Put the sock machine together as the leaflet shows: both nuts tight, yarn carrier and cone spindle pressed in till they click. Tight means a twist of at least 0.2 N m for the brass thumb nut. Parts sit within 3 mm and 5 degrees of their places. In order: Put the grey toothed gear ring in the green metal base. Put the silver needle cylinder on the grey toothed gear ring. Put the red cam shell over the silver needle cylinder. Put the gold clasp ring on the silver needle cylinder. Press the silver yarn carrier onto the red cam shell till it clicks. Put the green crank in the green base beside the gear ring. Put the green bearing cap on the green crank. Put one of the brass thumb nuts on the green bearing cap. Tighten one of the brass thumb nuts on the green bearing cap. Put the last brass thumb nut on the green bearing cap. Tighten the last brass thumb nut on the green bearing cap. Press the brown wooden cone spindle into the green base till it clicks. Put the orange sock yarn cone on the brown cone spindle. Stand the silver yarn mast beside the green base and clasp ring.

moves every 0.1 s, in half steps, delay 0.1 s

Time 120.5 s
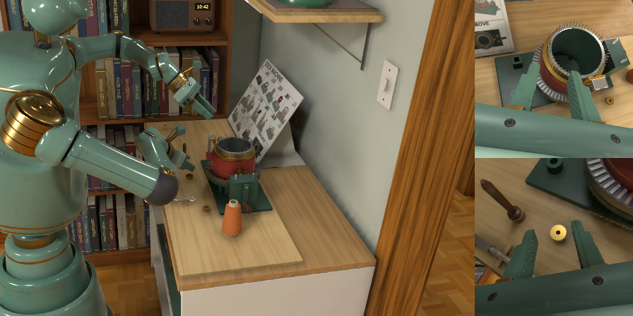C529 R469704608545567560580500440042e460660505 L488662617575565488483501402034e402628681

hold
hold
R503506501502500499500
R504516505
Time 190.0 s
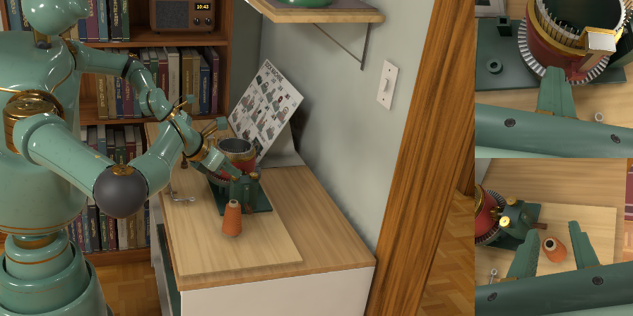C529 R505661530564564542554500416035e452621437 L484686606574567500499502400000e412644671

L504502498498496501500
L506506495498494501500
L509510491500490500500
L511510491500486500500
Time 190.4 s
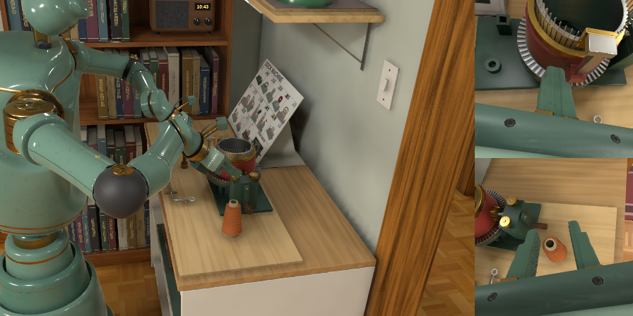C529 R505661530564564542554501416035e452621437 L485687605574568502502501400000e413645670

L506506489500484500500
L499502489499484498500
L498498490499486498500
L498498490500488500500
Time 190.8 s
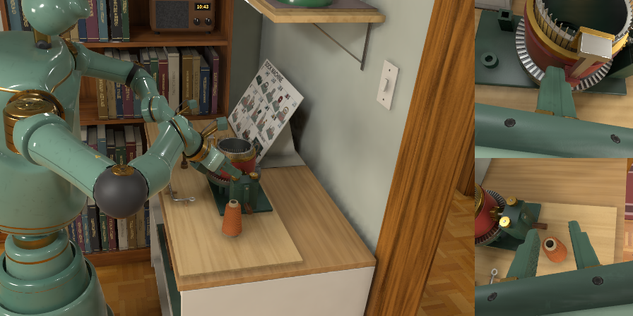C529 R505661530564564542554501416035e452621437 L486688603573567511514501401000e418649665

L499498489500488500500e520506477
L499498489500490500500
L498500492500492500500
L499500494
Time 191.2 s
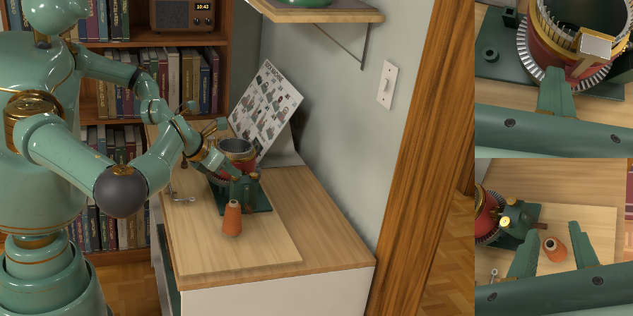C529 R505661530564564542554501416035e452621437 L486688601572567517522501402000e421651660

L499500494500498500500
hold
hold
hold
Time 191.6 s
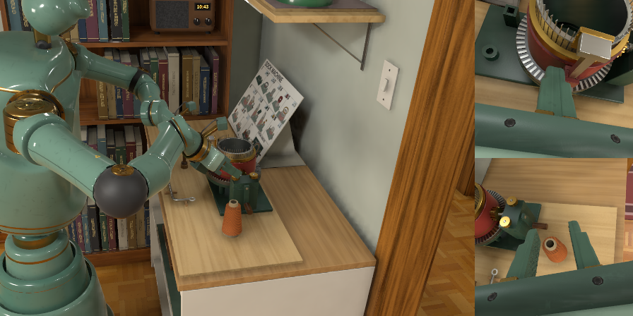C529 R505661530564564542554501416035e452621437 L486688601572567519524501403000e422652659

L500500500
hold
L504502500
L508502503
L508502503
L506502504
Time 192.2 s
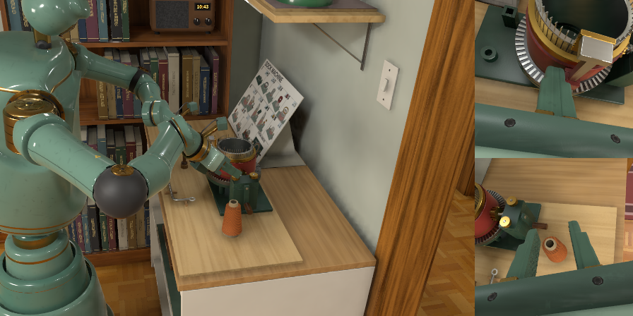C529 R505661530564564542554501416035e452621437 L487688601572567518524501403000e422652659

L503502503500498500500
L503500501
L503500501
hold
hold
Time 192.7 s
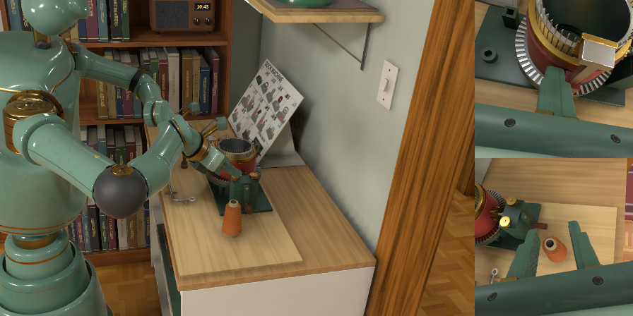C529 R505661530564564542554501416035e452621437 L487689601572567519525501403000e422652659

hold
L497500503
L489498505
L472490511
R498498501 L456484518498496501500
L441494536498486501500
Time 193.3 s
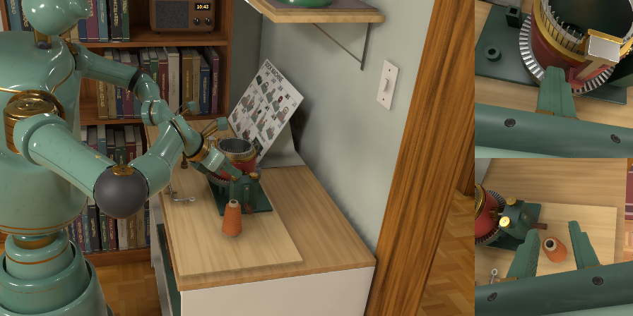C529 R505661530564564542554501416035e452621437 L485688603572567519525501403000e421652660

L432510553499476503500
L431522565498470505500
L432530573498464505500
L438538572498462505500
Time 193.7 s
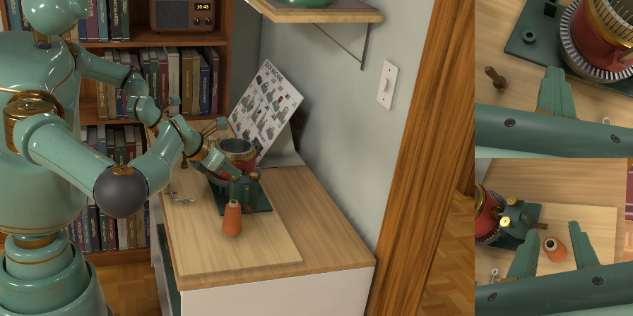C529 R505661530564564542554501416035e452621437 L471689613567569528539500408000e412654666

L451540562500466504540
L472538544500474504540
L492532521500484504524
L499518507501492502500
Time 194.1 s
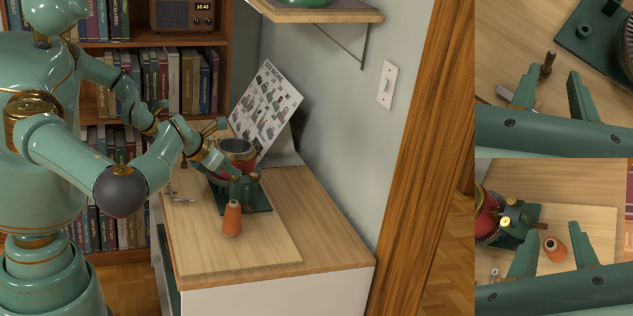C529 R505661530564564542554501416035e452621437 L460697626556571542560500420040e403657670

hold
L500500500
hold
L500500500
L503506503
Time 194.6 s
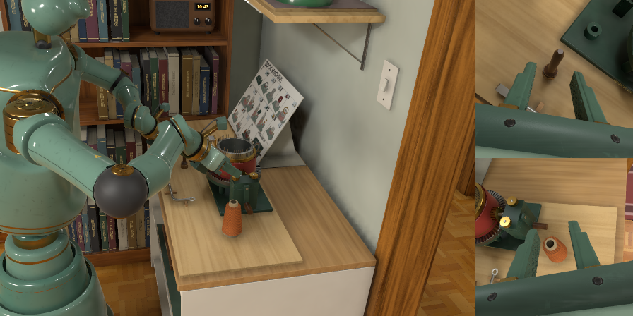C529 R505661530564564542554501416035e452621437 L460700627554571544563501422042e403658669

L507514506
L513526509501500502500
L517536514501502502500
L517536514e503492503
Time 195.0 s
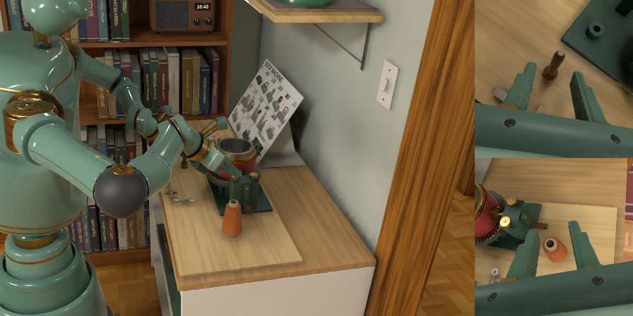C529 R505661530564564542554501416035e452621437 L462702628554571545563501422042e403658669

L515530513
L510520508
L504512505
hold
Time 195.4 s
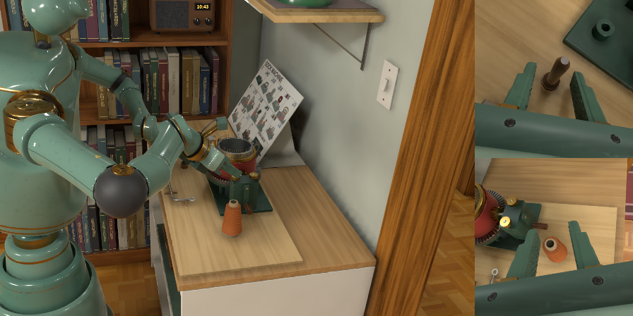C529 R505661530564564542554501416035e452621437 L466710631554572544562502422042e403657670

hold
hold
L500500500500500500460
L500500500502500499460
L500498500502500499460
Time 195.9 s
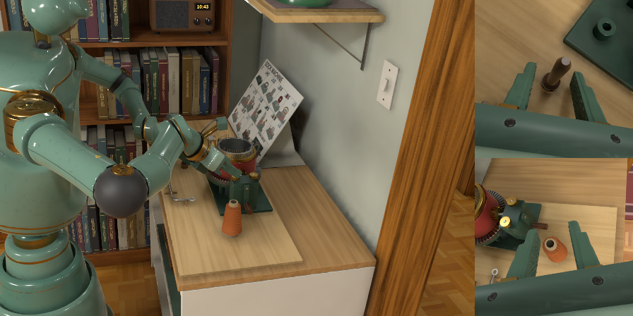C529 R505661530564564542554501416035e452621437 L466711631554572544562502422042e403657670

L497502499
hold
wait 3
L500494500
L500484500
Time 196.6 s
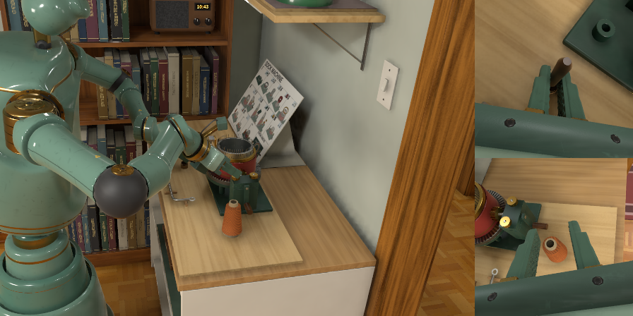C529 R505661530564564542554501416035e452621437 L466711631555571545562502422010e403657669

L500466500
L502454499
L518452501500508500500
L537460503502518499500
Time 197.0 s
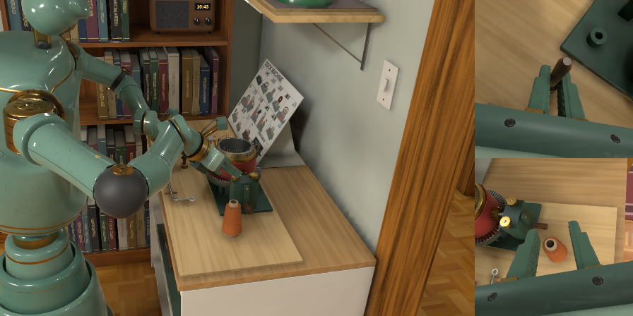C529 R505661530564564542554501416035e452621437 L466704631554571545562502421010e404655670

L563480504500528500500
L583498504500536500500
L587504502499540498500
L578504502499538498500
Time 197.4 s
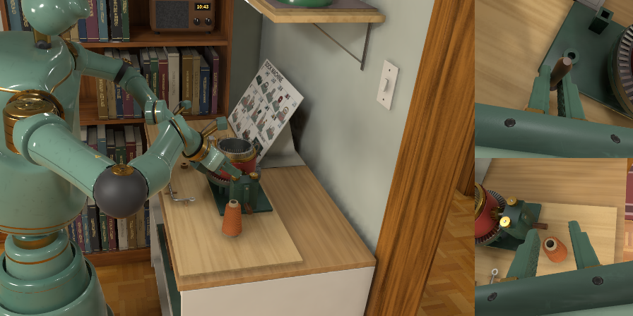C529 R505661530564564542554501416035e452621437 L480700632561571534546503411010e406649673

L558502502499530498500
L536500501499520498500
L515500500
L504500500
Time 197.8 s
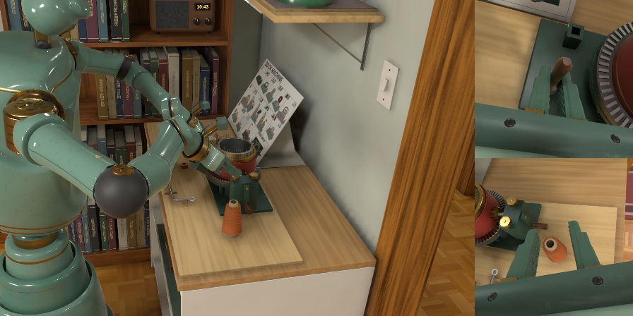C529 R505661530564564542554501416035e452621437 L493701633567571519525503403010e408645673

hold
hold
L497504499
L497508499499502498500
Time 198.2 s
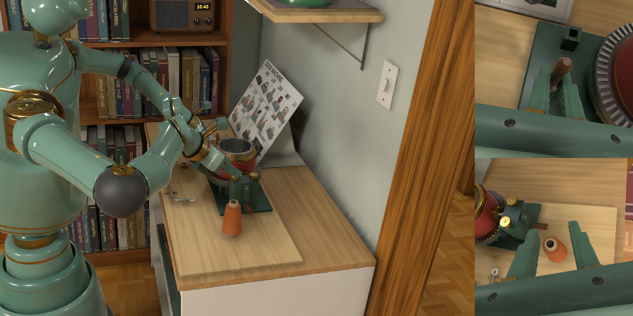C529 R505661530564564542554501416035e452621437 L494701633568571519524502403010e408645673

L497510499
L497508499499500498500
L499504498
hold
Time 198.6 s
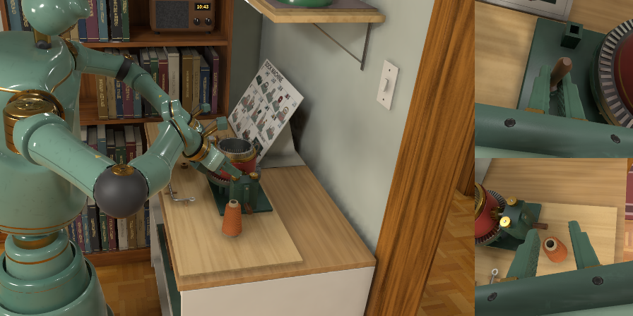C529 R505661530564564542554501416035e452621437 L493703632569570518524502403010e407646673

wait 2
L498500501
L498502501
L500506500497500499500
L500508500
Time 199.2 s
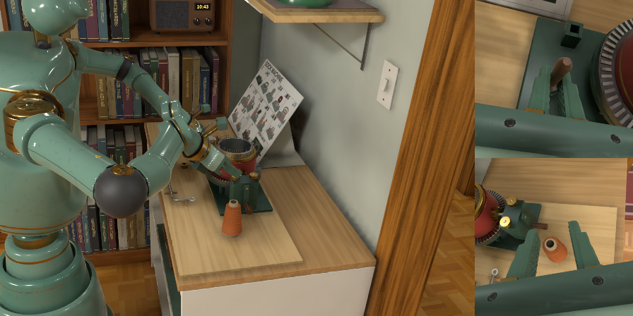C529 R505661530564564542554501416035e452621437 L493703632569570518524502403010e407646673

L498510501500500500500
L498510501
L500506500
L500504500
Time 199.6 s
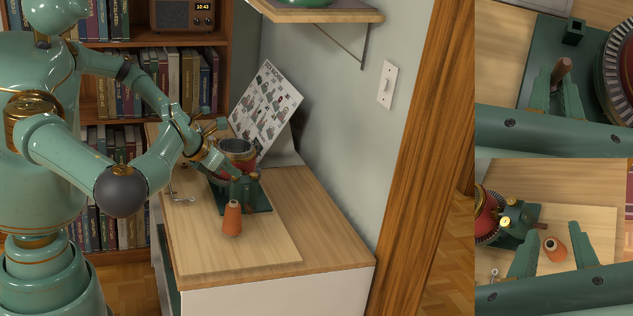C529 R505661530564564542554501416035e452621437 L493705633569570517524501403010e407647673

hold
hold
hold
L499502498
L499504498
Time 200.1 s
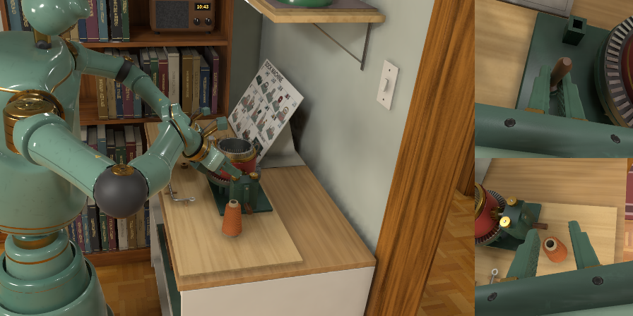C529 R505661530564564542554501416035e452621437 L493706633569570517524501403010e407648673

L498506501
L498510501
L498512501
L500512500
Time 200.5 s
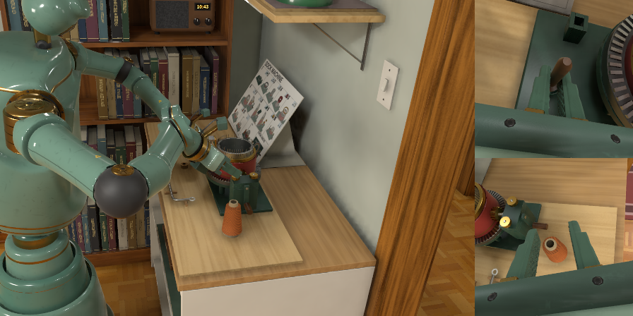C529 R505661530564564542554501416035e452621437 L493707633569570517524501403010e407648672

L500514500
L500516500
hold
hold
L498510501
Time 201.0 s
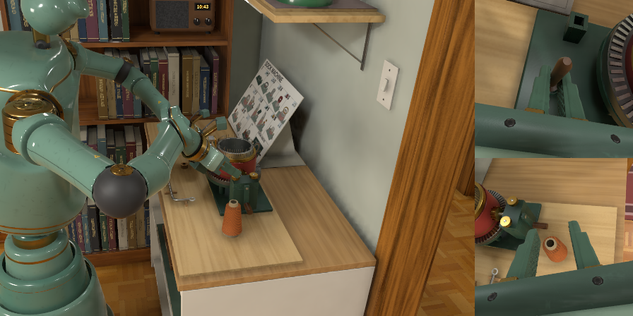C529 R505661530564564542554501416035e452621437 L493708632569570518524501403010e407649672

L498506501
L500500500
L500496500
L500494500
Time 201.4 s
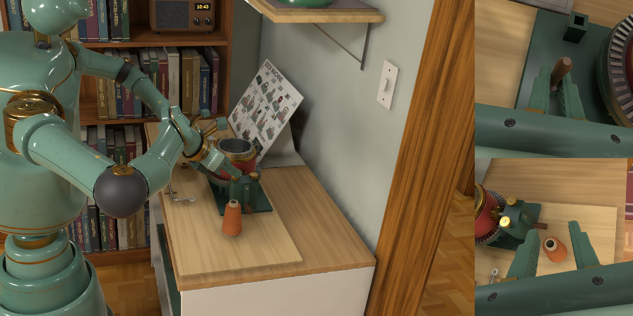C529 R505661530564564542554501416035e452621437 L493708632569570517524501403010e407649672

hold
hold
L500496500500500500524
L500498500
L497504499
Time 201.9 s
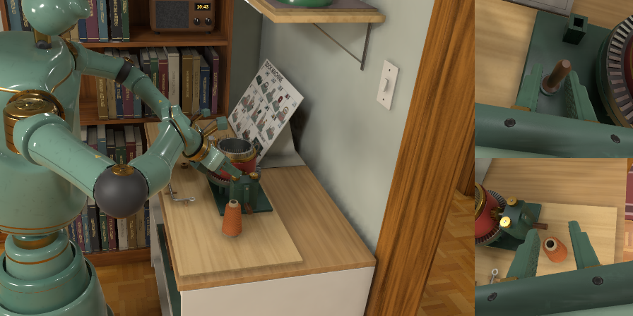C529 R505661530564564542554501416035e452621437 L494707633569570517524501403034e407648672

hold
hold
L497498499
L491492500e498490505
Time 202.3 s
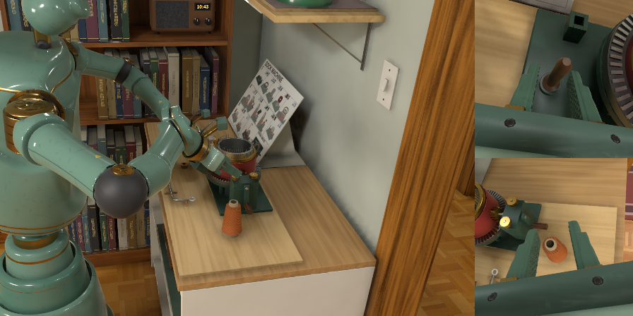C529 R505661530564564542554501416035e452621437 L493708632569570517524501403034e407648672

L483482497
L470468492
L457456489498502501500
L457438478500506500500
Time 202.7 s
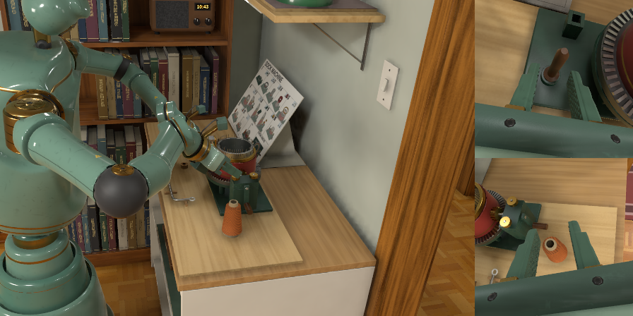C529 R505661530564564542554501416035e452621437 L488703631569571517524500403034e405646674

L464426464501512497500
L470420454499518498500
L473416446499520498500
L478416437499522498500
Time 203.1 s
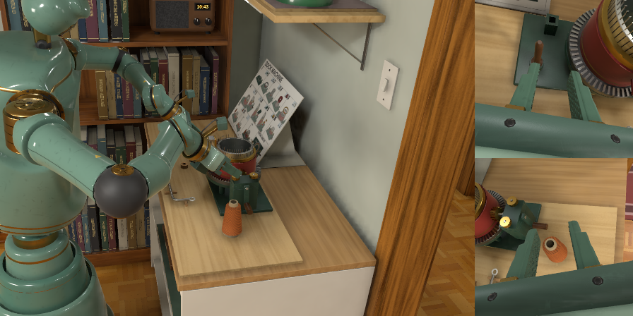C529 R505661530564564542554501416035e452621437 L481686623571570509513500401034e402641678

L483422429499524498500
L492434416500524496500
L501448405500524496540
L509462399499524498540
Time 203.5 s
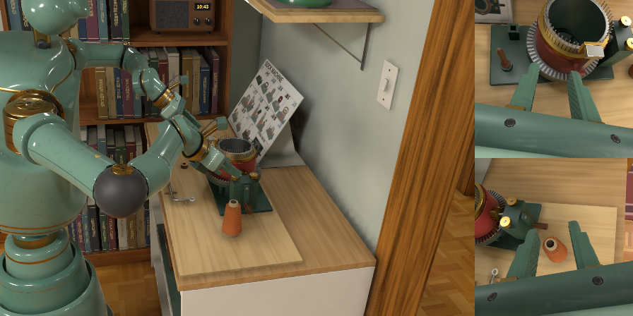C529 R505661530564564542554501416035e452621437 L478671606573568496496500400037e409636676

L516474396499522498524e574496446
L518480395498522496500e571498439
L518484395498522496500
L521490396498522496500
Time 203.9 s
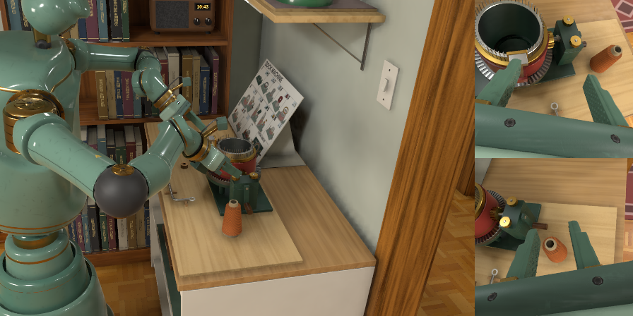C529 R505661530564564542554501416035e452621437 L482665583573567484479500402076e425635664

L523498395498524496500
L529514401498524496500
L535532409498524496500
L540552424498526496500
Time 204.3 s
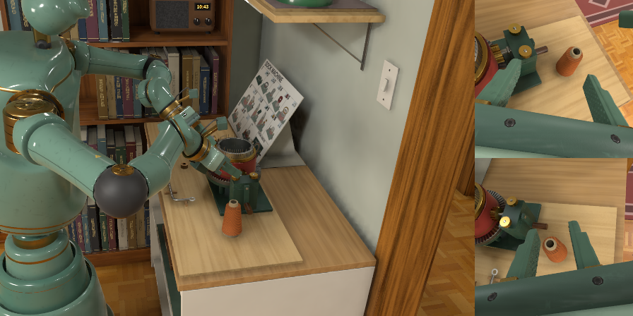C529 R505661530564564542554501416035e452621437 L488667560570565471462500408076e436637649

L542568439498524496500
L542574452498522496500
L538570463498520496500
L528554474498514496500
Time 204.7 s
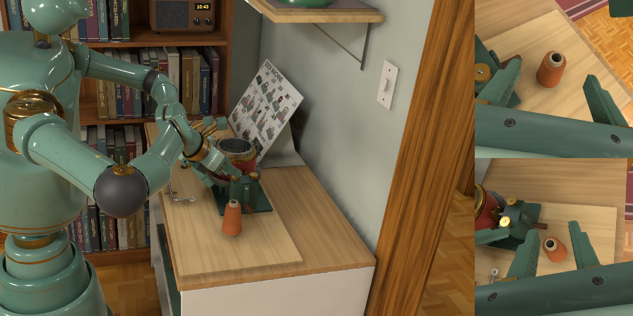C529 R505661530564564542554501416035e452621437 L496680548566564460448501415076e439644639

L517534484498510496500
L508516494
L503506501
hold
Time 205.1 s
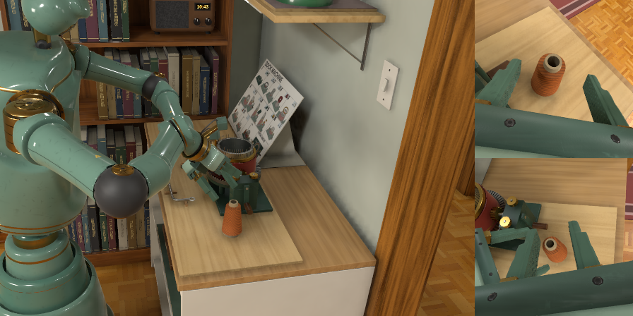C529 R505661530564564542554501416035e452621437 L501688544563563455441501419076e439648636

hold
L503506497
L506514495502500499500
L511522491
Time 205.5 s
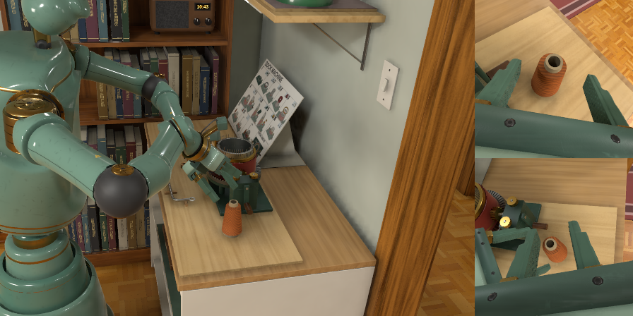C529 R505661530564564542554501416035e452621437 L501689543563563455441501419076e439648635

L515528489
L515532489
L515530489
L513528490
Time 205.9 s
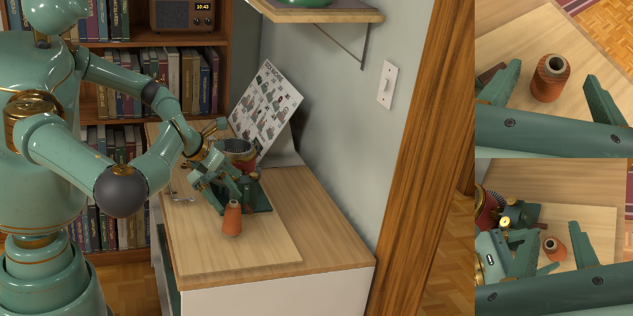C529 R505661530564564542554501416035e452621437 L505696541563563455441502419076e439650631

L511526491
L508518494
L505510496
hold
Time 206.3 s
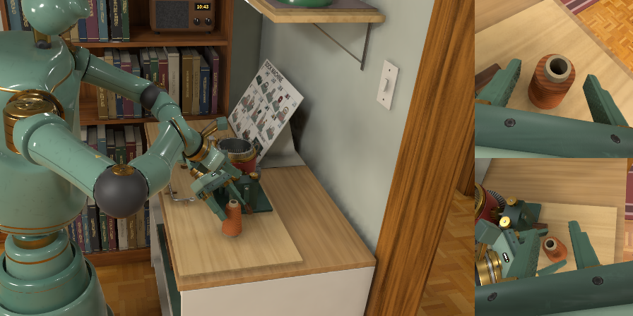C529 R505661530564564542554501416035e452621437 L507701539564563455441502419076e440653627

hold
L500498500499500498460
L500498500500500500460
L500498500500500500460
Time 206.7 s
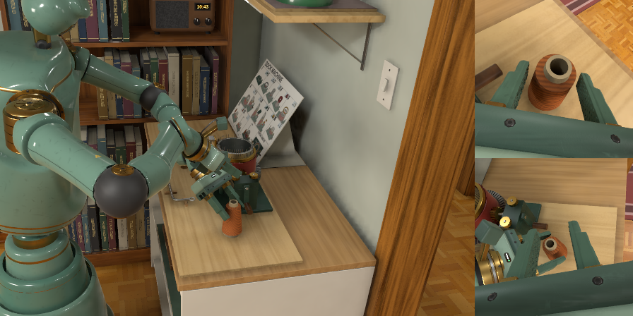C529 R505661530564564542554501416035e452621437 L508701539564562455441502419046e439653627

L500498500500500500490
L498498501500500500490
L498498501500500500490
hold
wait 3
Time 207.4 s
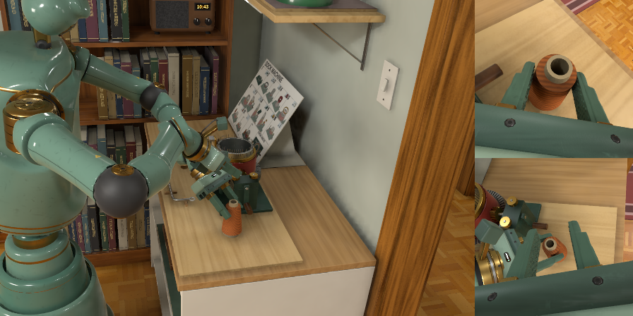C529 R505661530564564542554501416035e452621437 L508701539564563455441502419046e440653627

L500490500
L498476501
L499452507500498500500
L500432515500494500500
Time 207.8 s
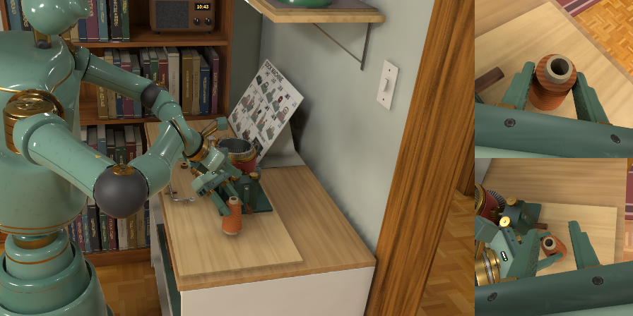C529 R505661530564564542554501416035e452621437 L508698539564563455441502419046e440652627

L501416526500490500500
L501408537501486502500
L500406548501482502500e504458533
L498410558502480499500
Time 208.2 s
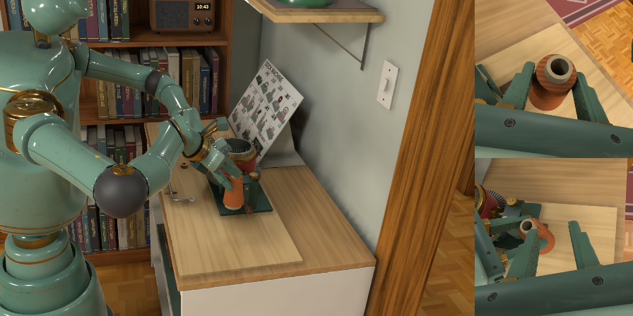C529 R505661530564564542554501416035e452621437 L508679546567563461449502414046e442643633

L495418571502480499500
L493426580500480500500
L490438588500480500500
L488446594500482500500
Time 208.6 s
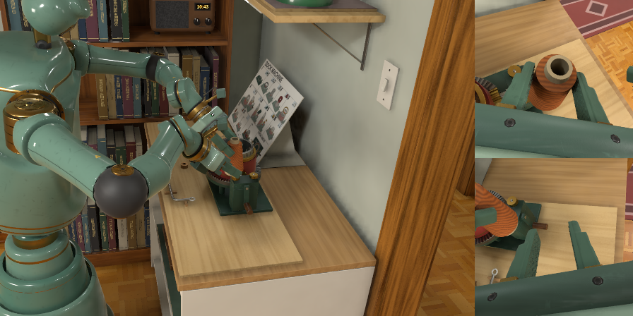C529 R505661530564564542554501416035e452621437 L506661562573562472462502407046e440634643

L485452597500482500500
L485454601501480502500
L485456601501480502500
L486456599500482500500
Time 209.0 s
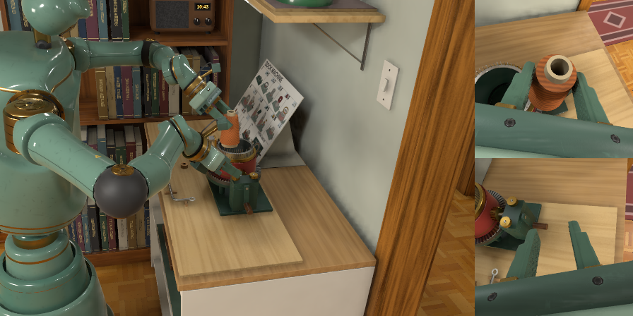C529 R505661530564564542554501416035e452621437 L503651584576563482476501403046e433627657

L485454601500482500500
L483454602500480500500
L483462602501480502500
L483476602501478502500
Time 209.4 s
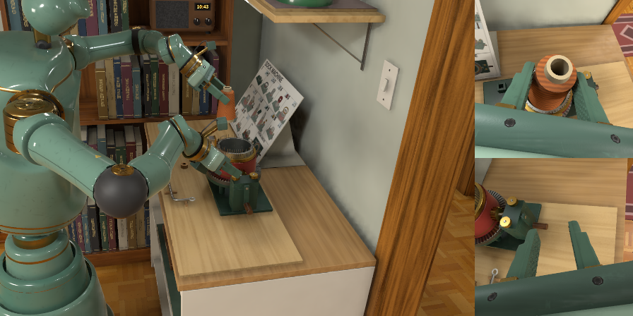C529 R505661530564564542554501416035e452621437 L500641606578562492490501401046e421621670

L483510598502476499500
L482548585502474499500
L484578562500476500500
L487594539500478500500
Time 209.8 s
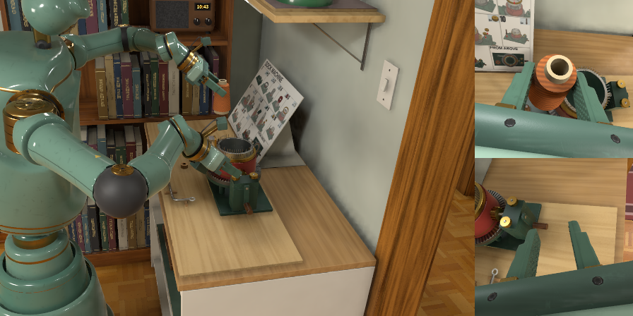C529 R505661530564564542554501416035e452621437 L496644624578562505505501400046e410621678

L489598525500480500500
L489590520500484500500
L491566515500490500500
L494542511500492500500
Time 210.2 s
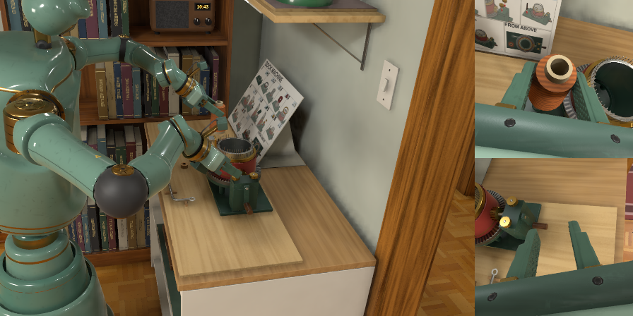C529 R505661530564564542554501416035e452621437 L494667631576562517521501402046e406631678

L496520506
hold
hold
hold
L499502498
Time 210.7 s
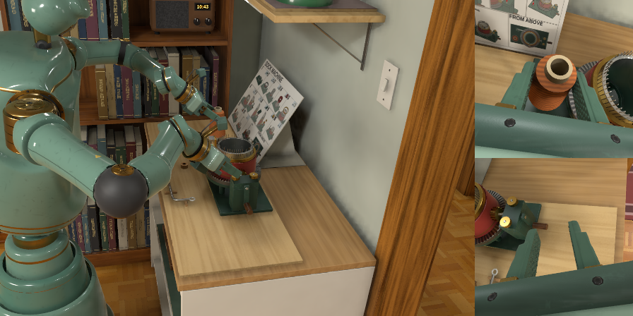C529 R505661530564564542554501416035e452621437 L493671633576562519523501403046e406633678

L499506498
L499510498
L499512498501500502500
L499514498
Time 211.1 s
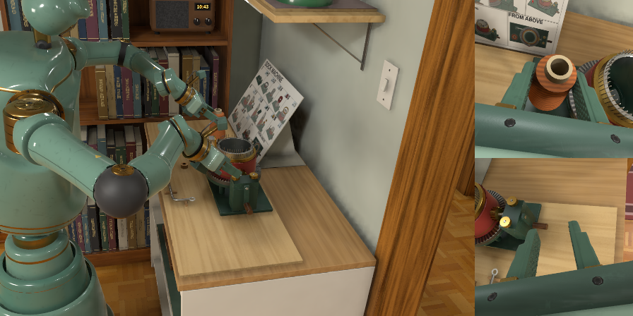C529 R505661530564564542554501416035e452621437 L493673632576562519523501403046e406634678

L500514500
L500516500
L498522501
L497532499
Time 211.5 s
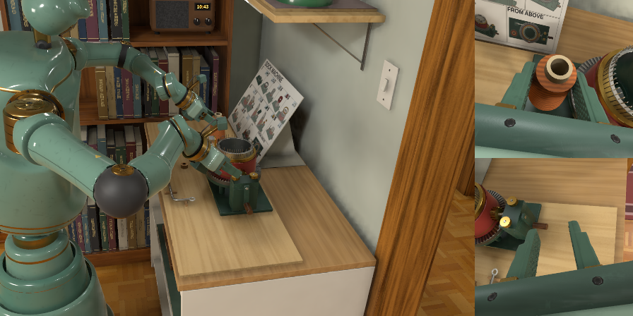C529 R505661530564564542554501416035e452621437 L493677632575563519523502403046e406636677

L497538499
L500544500
L500546500
L497542499
